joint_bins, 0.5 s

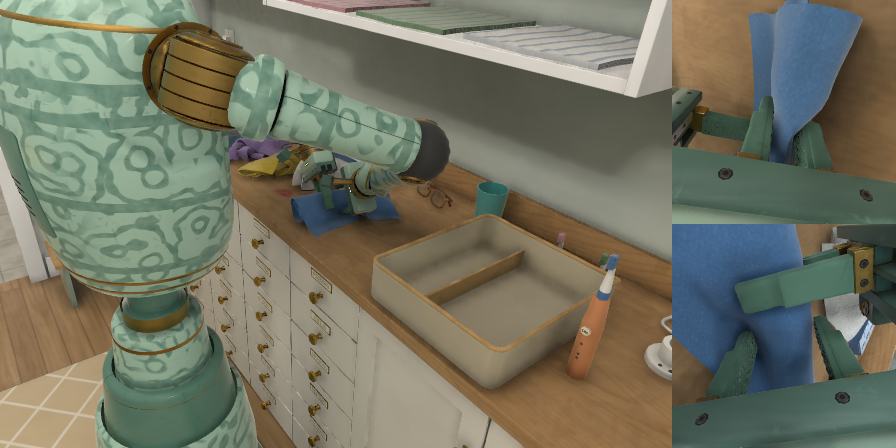R joints 74 24 -110 83 -74 15 -137, 479 34 40, 17 76 -63, 13 61 78, 53. L joints 67 32 -94 86 116 -53 43, 438 45 27, -11 -61 -79, 14 78 -62, 19. Torso joints 386. Base. Camera -200 -851 600, 52 70 -49, 81 -58 3

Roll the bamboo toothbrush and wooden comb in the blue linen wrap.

129 127 127 128 128 128 129 121 128 128 128 129 126 129 128 31 128 128 128 128
